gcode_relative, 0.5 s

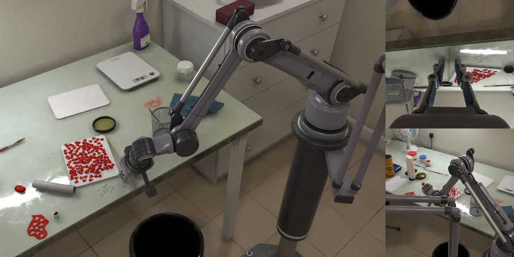R 533 122 22, 30 -42 -86, 81 59 0, 24. Camera 282 922 917, 7 -75 -66, -99 -11 2

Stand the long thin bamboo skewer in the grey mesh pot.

G91 G1 X-0.1 Y0.1 Z-2.9 A-0.1 B0.0 C-0.2 S14.1
